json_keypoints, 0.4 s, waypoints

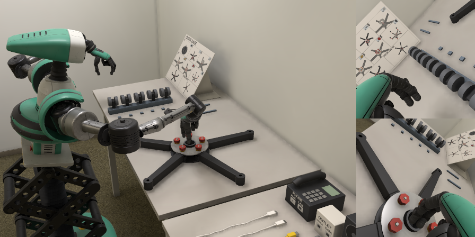R 530 -238 117, 1 -1 -100, 18 98 0, 38, tips 15 20 124, 23 73 125, 6 74 125, -10 41 66, -22 39 60. L 352 468 189, 0 0 -100, -97 25 0, 52, tips 15 -13 124, 24 -81 126, 6 -80 125, -10 -40 66, -21 -39 60. Base. Camera -10 -1567 954, 31 83 -46, 93 -37 -3
{"right": {"points": [529.0, -237.5, 236.8, 525.2, -267.0, 116.9, 535.5, -209.7, 116.7], "thumb": [15.2, 19.8, 124.4], "index": [23.4, 72.7, 125.5], "middle": [6.2, 73.5, 125.4], "ring": [-9.7, 40.5, 65.8], "little": [-21.5, 38.8, 59.6]}, "left": {"points": [351.4, 467.9, 308.6, 316.7, 477.3, 188.5, 386.6, 459.2, 188.6], "thumb": [15.1, -13.3, 124.3], "index": [23.6, -80.7, 125.7], "middle": [6.2, -80.3, 125.4], "ring": [-10.2, -40.4, 66.5], "little": [-21.2, -38.8, 59.8]}, "base": [0.0, 0.0, 0.000]}

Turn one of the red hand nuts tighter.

{"right": {"points": [515.9, -213.6, 213.0, 514.8, -242.9, 93.0, 518.3, -184.6, 93.0], "thumb": [15.0, 19.5, 124.4], "index": [23.4, 72.4, 125.5], "middle": [6.2, 73.6, 125.3], "ring": [-9.7, 40.6, 65.9], "little": [-20.9, 39.5, 58.7]}, "left": {"points": [351.4, 467.6, 308.5, 316.6, 477.0, 188.5, 386.7, 458.9, 188.5], "thumb": [14.7, -13.4, 124.3], "index": [23.7, -81.1, 125.7], "ring": [-10.3, -40.5, 66.4], "little": [-21.0, -39.3, 59.6]}, "base": [-0.1, 0.0, 0.000]}
